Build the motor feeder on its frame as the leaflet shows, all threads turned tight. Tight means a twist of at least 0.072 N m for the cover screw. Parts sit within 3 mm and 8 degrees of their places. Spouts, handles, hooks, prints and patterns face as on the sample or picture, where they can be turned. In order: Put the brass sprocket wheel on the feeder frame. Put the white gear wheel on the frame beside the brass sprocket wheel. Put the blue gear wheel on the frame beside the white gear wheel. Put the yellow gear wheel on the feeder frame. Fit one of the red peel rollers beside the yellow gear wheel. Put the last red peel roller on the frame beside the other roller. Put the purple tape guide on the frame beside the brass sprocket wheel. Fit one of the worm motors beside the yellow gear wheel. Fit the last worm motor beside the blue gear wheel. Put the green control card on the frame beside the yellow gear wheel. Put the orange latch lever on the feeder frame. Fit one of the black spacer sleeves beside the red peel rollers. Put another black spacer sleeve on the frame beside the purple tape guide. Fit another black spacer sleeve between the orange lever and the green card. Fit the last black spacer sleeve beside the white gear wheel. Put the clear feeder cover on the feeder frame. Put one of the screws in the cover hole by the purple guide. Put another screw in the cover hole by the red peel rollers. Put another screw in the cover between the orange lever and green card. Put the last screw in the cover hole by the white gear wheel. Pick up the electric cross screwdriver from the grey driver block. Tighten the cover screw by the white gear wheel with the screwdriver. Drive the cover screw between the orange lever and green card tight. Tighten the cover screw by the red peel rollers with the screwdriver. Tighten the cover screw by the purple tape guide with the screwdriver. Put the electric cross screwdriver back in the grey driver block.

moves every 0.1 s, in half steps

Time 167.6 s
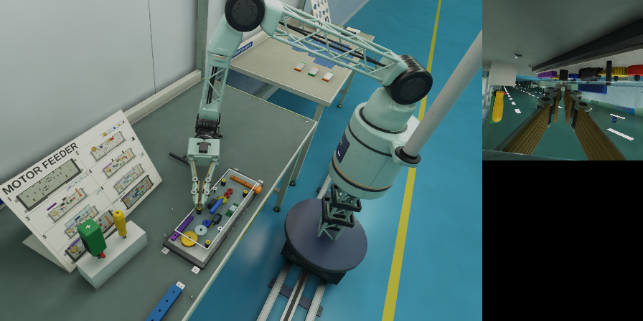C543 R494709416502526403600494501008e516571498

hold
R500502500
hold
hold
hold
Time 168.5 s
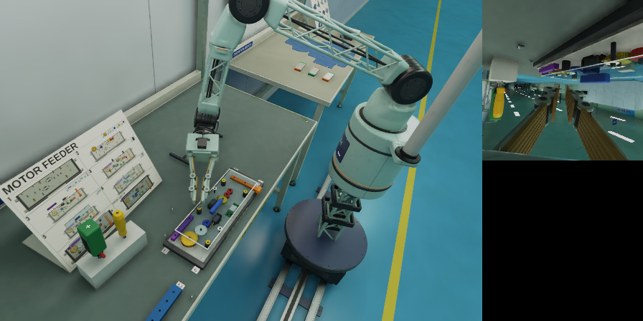C543 R493703415503530405600494501015e518565497

R478488476536490497500
R476500477538488497500
R474506476542488500500
R471510476543488501500
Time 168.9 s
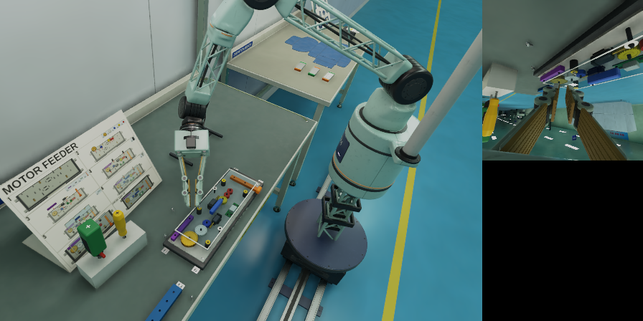C543 R488703410512554416599490508015e524551487

R473508475543490504500
R473510475542490507500
R471508476542488507500
R473508475541488510500
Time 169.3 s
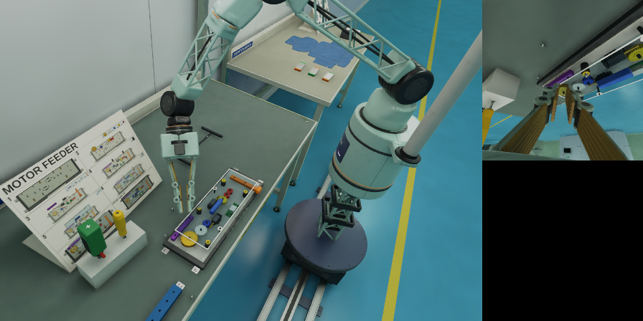C543 R483705406516572433599490513015e529543474

R471510476542488511500
R473508475541488512500
R473508475539488513500
R474512476540486515500
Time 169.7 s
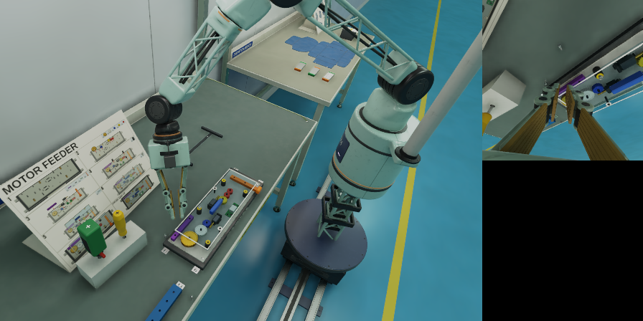C543 R476707401516590459597492521015e534540460

R475510475539486518500
R475510475539486518500
R476512477538486519500
R477516479538484519500
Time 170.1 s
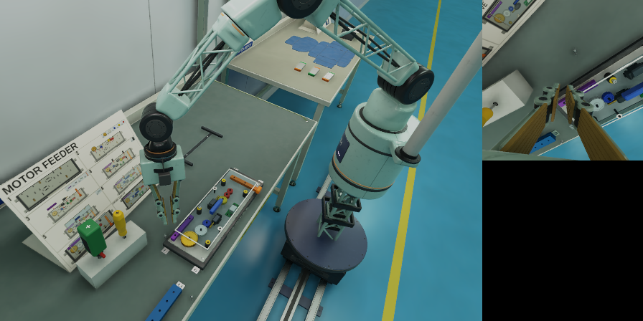C543 R470708396508598484595497530015e539541445

R481524481532486518500
R483532484527488516500
R490534492516494511500
R498534497
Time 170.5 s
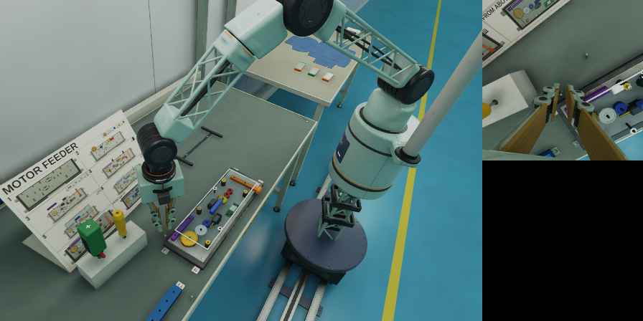C543 R467713393501600499593499536015e542547433

R498522501
R500510500
hold
hold
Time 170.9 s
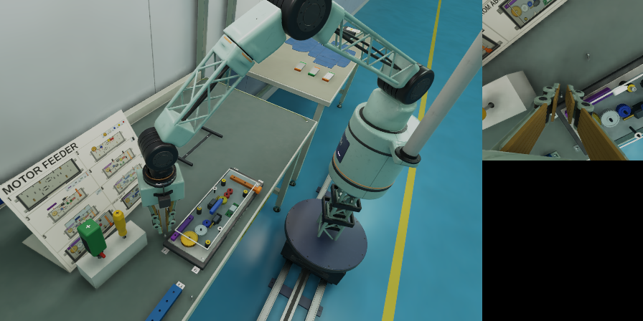C543 R467716393500600500593500536015e541549432

hold
hold
R498506501500492500500
R498512501500486500500
R498522501500488500500
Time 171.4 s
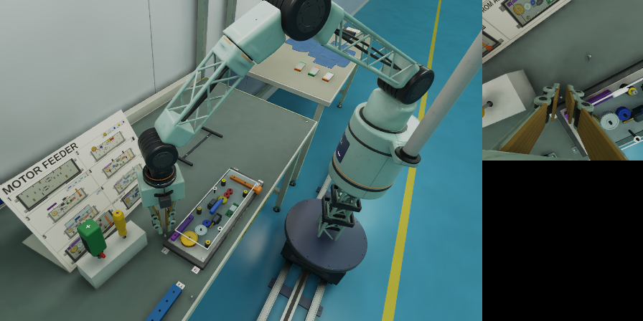C543 R467717393500600500592500540015e541549432

R500528500500494500500
R500522500
R500510500
R500500500
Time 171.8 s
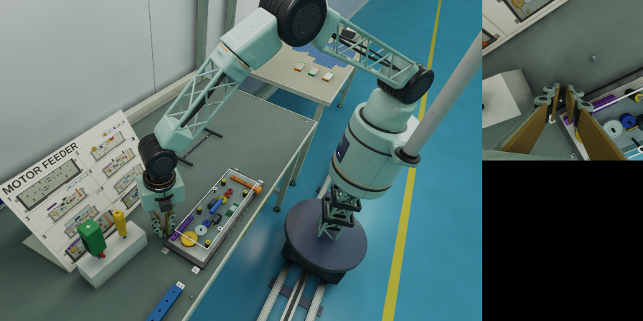C543 R467721393500600500590500543015e540552432

R500502500500500500485
hold
hold
hold
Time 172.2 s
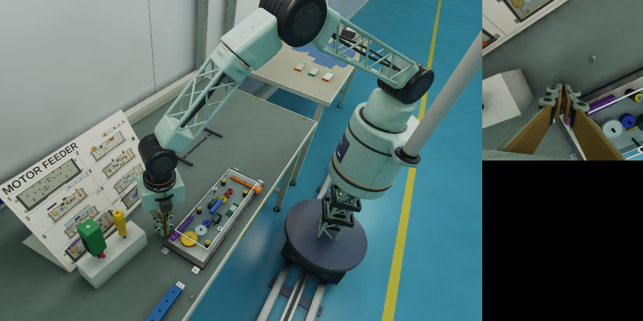C543 R467722393500600500590500543003e540552432

hold
hold
hold
hold
R492496503
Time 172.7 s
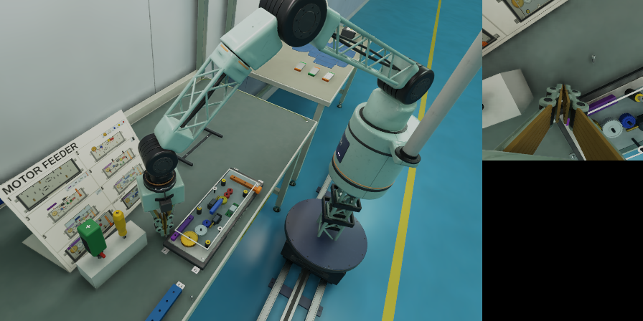C543 R467722393500600500590500543002e540552432

R484490508
R472492515
R464498522
R468502517
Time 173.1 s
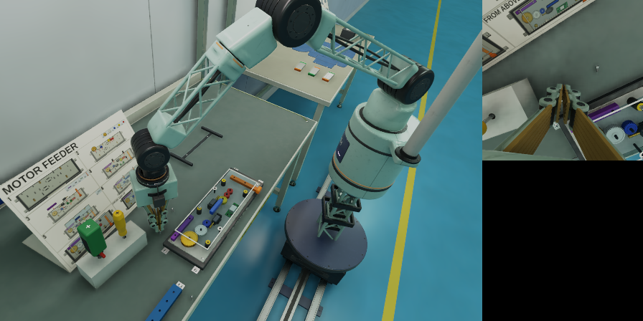C543 R461720397501600500590499543002e538554434

R481502512
R492502505
R497502502
R500504500501500502500
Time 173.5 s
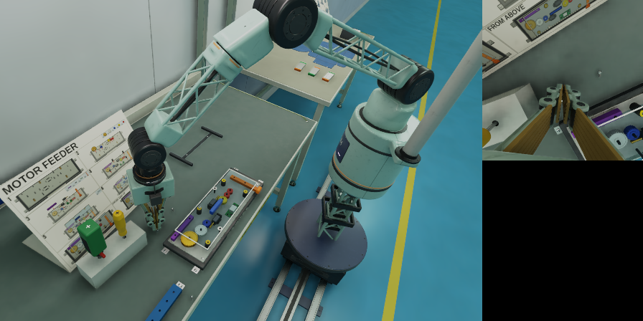C543 R459721398500600500590500543002e536555435

R500506500501500502510
R500506500500500500506
R500504500
hold
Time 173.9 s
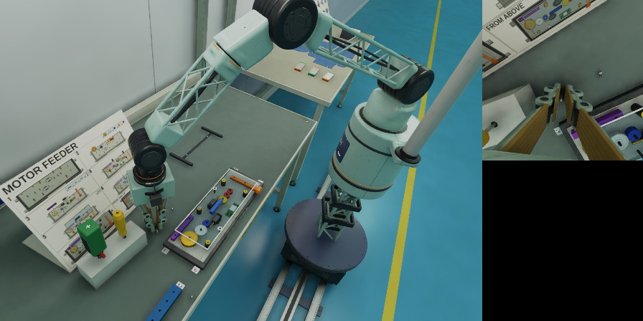C543 R459722398500600500590500543012e536556435

hold
hold
R500486500
R501470497500500500510
R506444487
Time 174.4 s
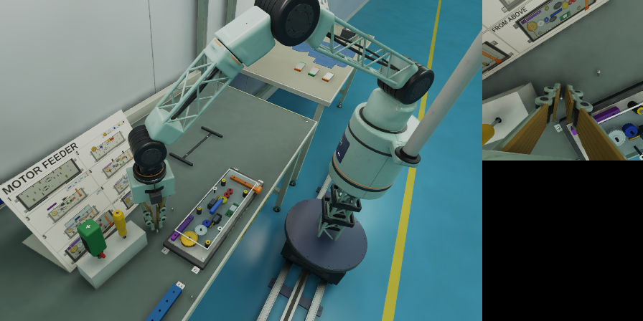C543 R459718397500600500590500543015e537554435

R513436475
R516466464
R517510463
R512538474
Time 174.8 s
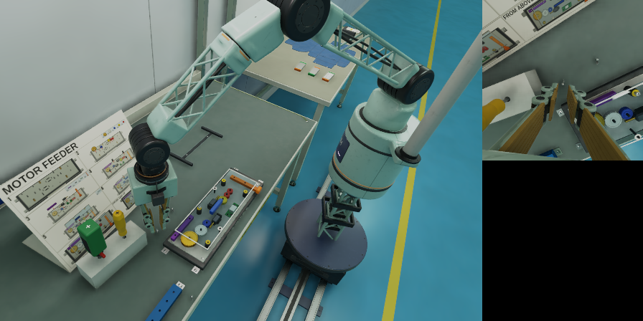C543 R462714390500600500590500543022e541549432

R505528490
R502512499
R500508500
hold
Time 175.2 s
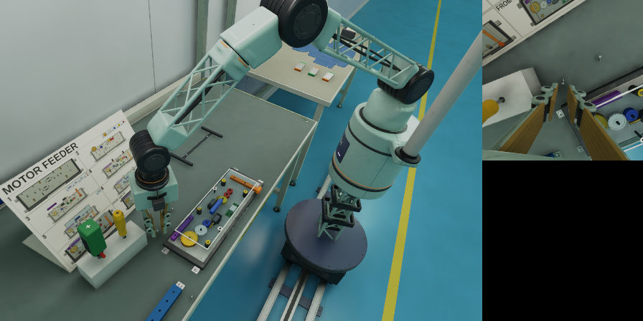C543 R463716390500600500590500543022e540552431

hold
hold
R498506501500504500495
R498514501500506500500
R498522501500506500500
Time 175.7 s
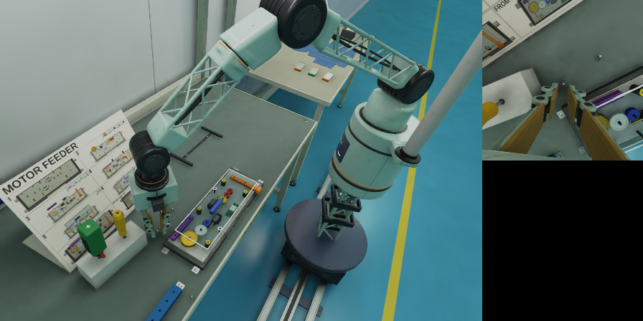C543 R463717390500600500591500541022e540553431

R500522500
R500518500
R500510500
hold
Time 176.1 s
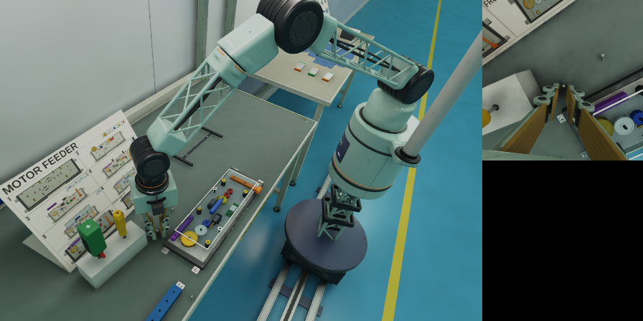C543 R463721390500600500592500540017e539556430

R500500500500500500490
hold
hold
hold
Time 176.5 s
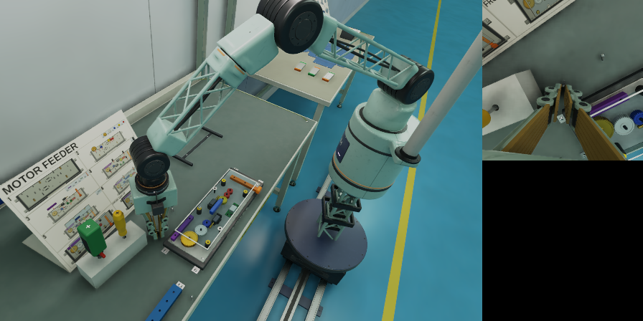C543 R463721390500600500592500540008e539556430

hold
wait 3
R501480502
R507460507498498501500
R517444520491494496500
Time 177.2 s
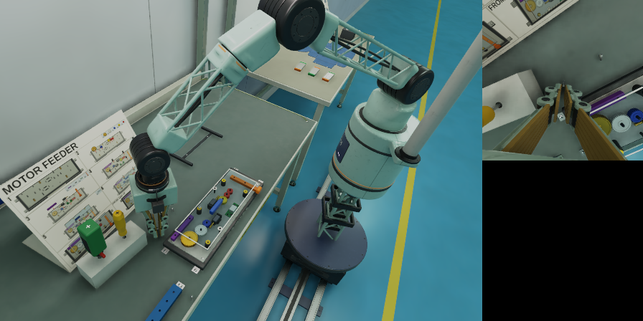C543 R463719390500600500592500540008e540553431

R527450533483490492500
R534460547474486485500
R542470552470484481500
R545484561466482479500
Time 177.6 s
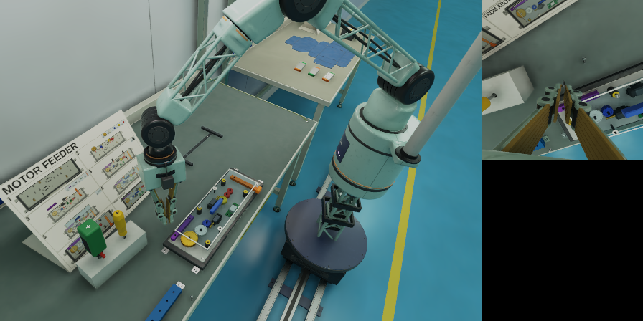C543 R470709399507599485588501548008e540541444

R549490564466482476500
R550494565465482474500
R549494564467480473500
R551494563467480473500
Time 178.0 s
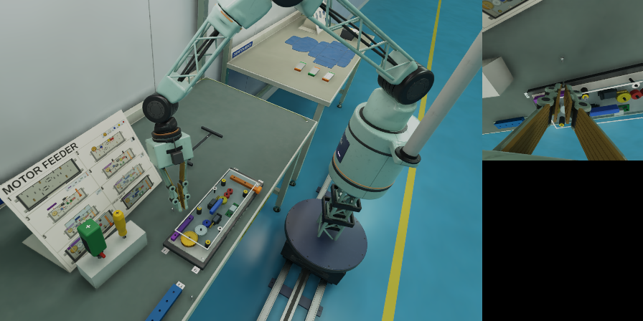C543 R480707411523591466581501559008e534540461

R552494564468480471500
R552494564469482470500
R550496565471480469500
R552496564471480469500
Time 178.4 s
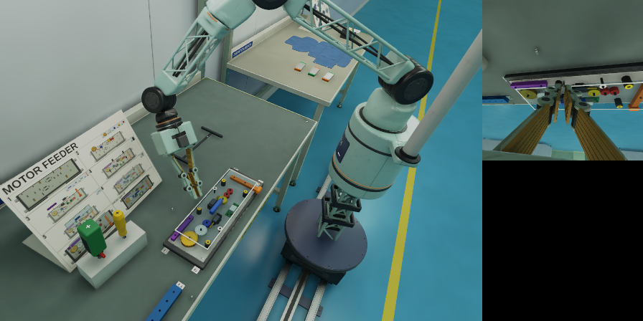C543 R489705422541579454574501567008e526548476

R551496563471480469500
R554496568473480467500
R556494571475480468500
R557498573477480467500
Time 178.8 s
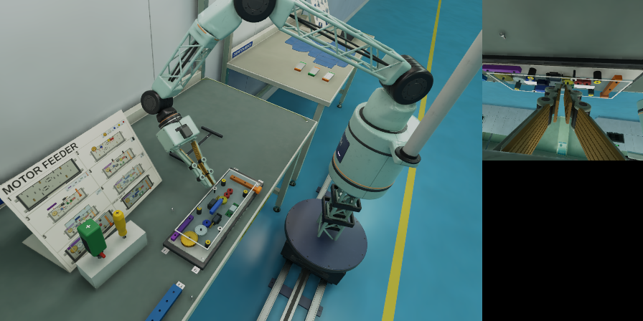C543 R501704437563557447564501577008e520561488

R556500571476480465500
R548508558478480464500
R533512541480482468500
R518514522486484473500
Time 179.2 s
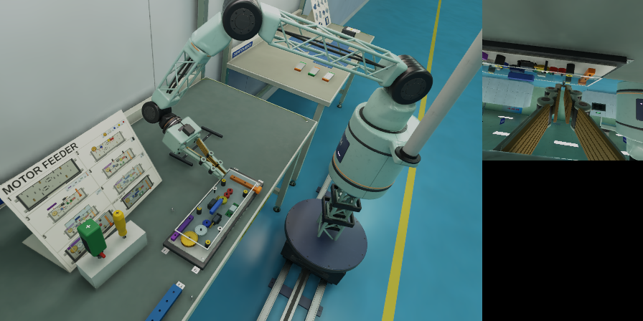C543 R511705449579535449554501584008e514580495

R509512511490488480500
R504512502
R503512501
hold
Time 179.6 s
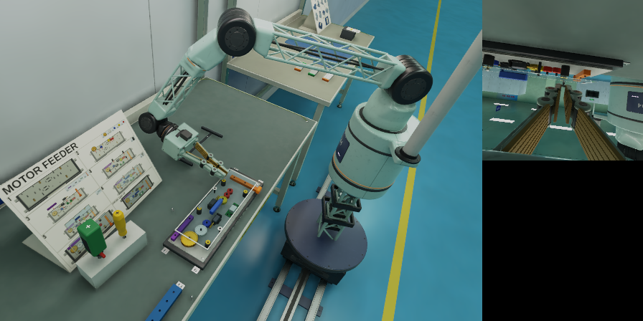C543 R512707450584526452550500587008e512590494

R500504500499500498500
hold
hold
hold
hold
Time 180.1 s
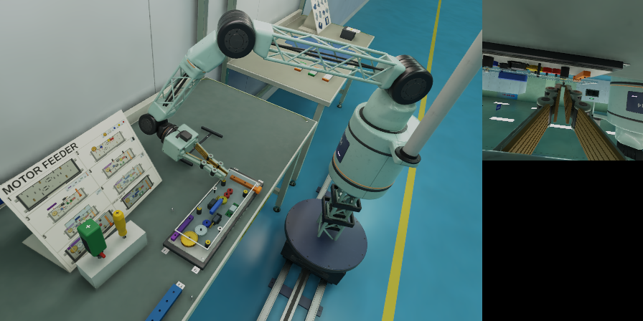C543 R512707450584525452550500587008e512592494

R499502498
R499504498
hold
R500504500
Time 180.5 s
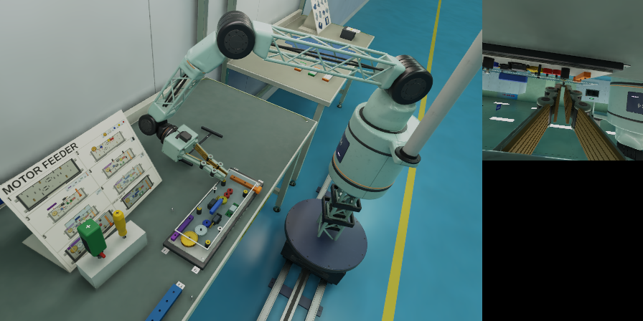C543 R512708450584525452550500587008e511592494

R500506500
hold
hold
hold
R500502500
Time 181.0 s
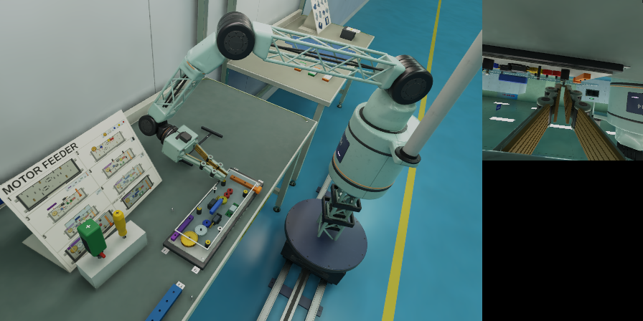C543 R512709450584525452550500587008e511593494

R500504500500500500507
R500504500
hold
hold
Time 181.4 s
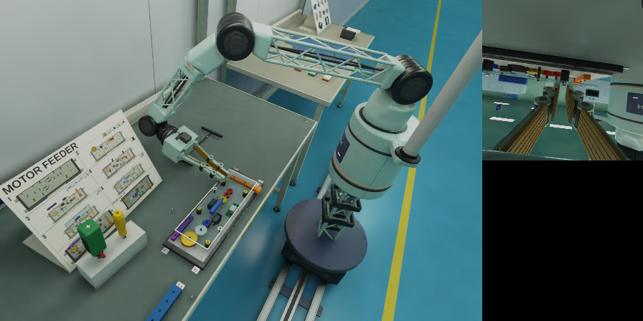C543 R512709450584525452550500587015e511594494

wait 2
R500482500
R500458500
R500422500
R500396500
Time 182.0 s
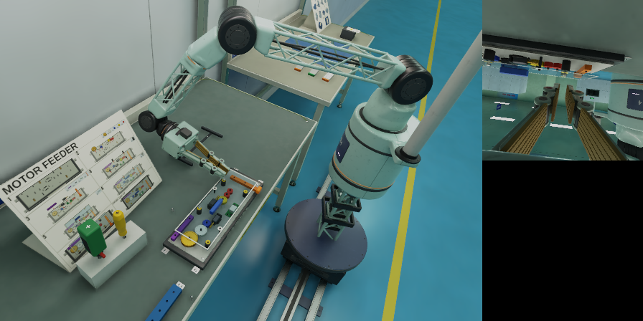C543 R512701450584525452550500587015e512586494

R500382500
R500380500
R497380499
R498380497499498498500
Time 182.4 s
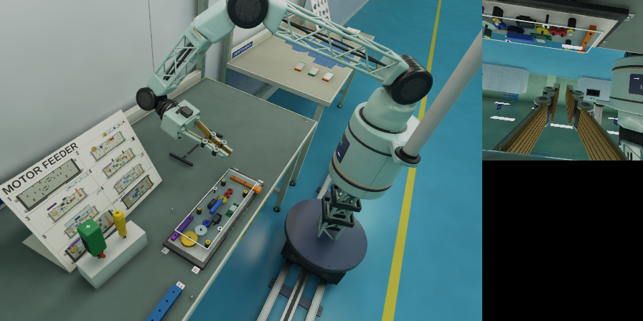C543 R512677450583526451550500586015e518565494

R495390480499496498500
R496406463500492500500
R493434448503480505500
R493460443505470511500
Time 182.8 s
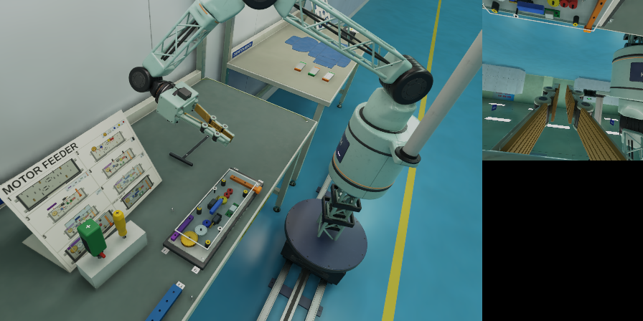C543 R511658444585530457545500589015e524551488

R490482431507464515500
R490494424506462517500
R490502416504462518500
R489504415503464517500
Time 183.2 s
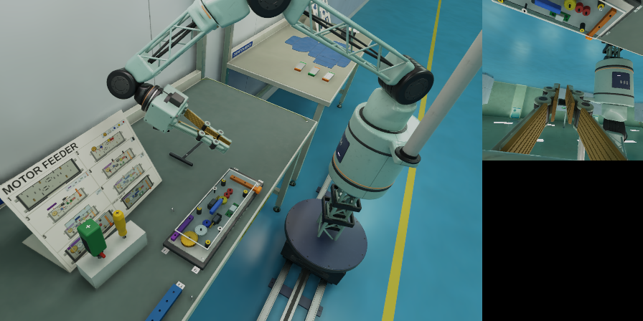C543 R509655431589541478524500597015e527551467

R490506412502464518500
R488508413501464521500
R490506412499464522500
R488506413498464520500
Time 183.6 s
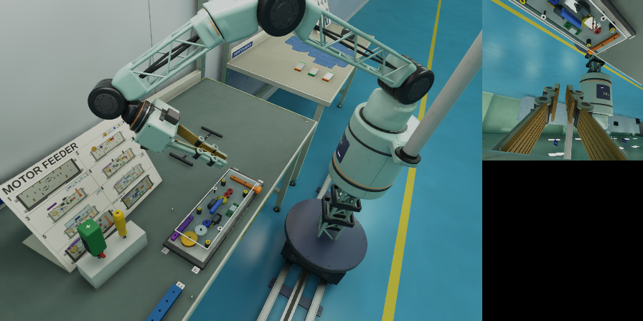C543 R506656412584554504495500600015e532554446

R488508413498464520500
R488508413495464519500
R488506413494464520500
R487506414492464521500
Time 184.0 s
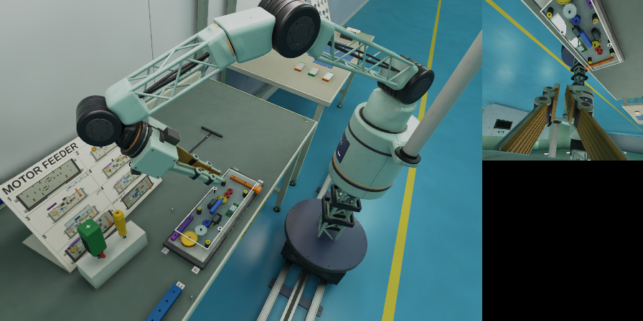C543 R504657396574564521473500596015e539559428

R488508413491464520500
R487508411491464520500
R487508411490464518500
R487504414488464519500
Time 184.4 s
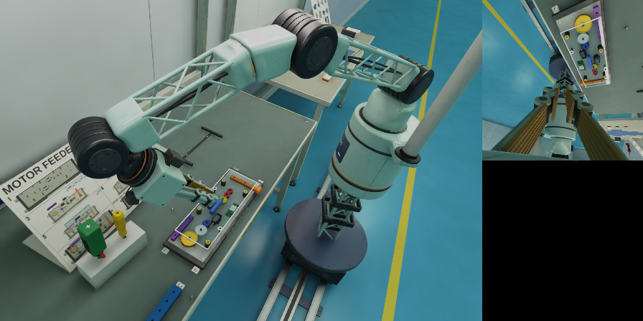C543 R501658377556575535447500585015e546563413

R487506414487464517500
R487508414487464517500
R488514416484464517500
R488516420483464515500
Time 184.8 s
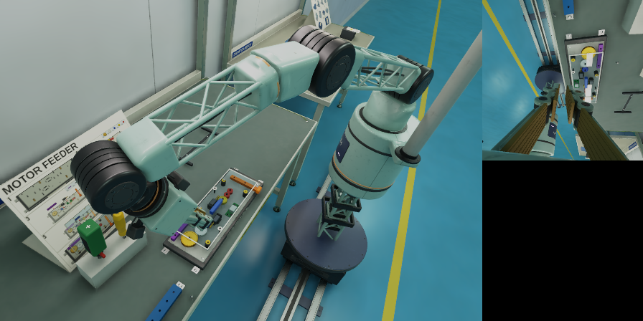C543 R498659361540582540430500571015e554566401

R488524432481464514500
R489536441481464514500
R490544454480464513500
R493554462480462513500
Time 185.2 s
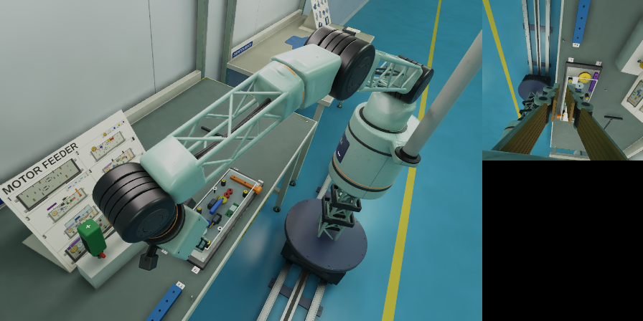C543 R496665347522590537412501548015e561563395

R494568475479462511500
R498574485478464509500
R496584493475464509500
R498586497475464509500
